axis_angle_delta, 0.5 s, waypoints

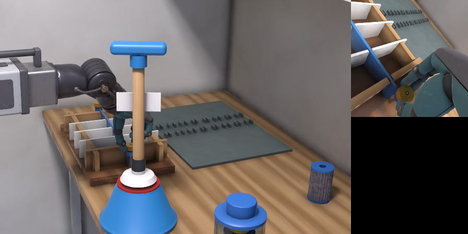R 656 148 90, -1 2 -100, 90 45 0, 22, tips 15 28 122, 24 65 123, 6 65 123, -8 31 78, -18 32 70. Base. Camera 329 -1124 683, 30 88 -37, 95 -32 2

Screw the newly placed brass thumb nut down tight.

position: 0.0 0.0 0.0; rotation: -0.02 -0.02 -1.00 3.6; gripper: 0.3; thumb: 0.4 3.2 -1.4; index: -0.3 -1.9 -0.5; middle: -0.1 -1.7 -0.7; ring: 0.0 -0.2 -0.7; little: 0.2 -0.2 -0.8
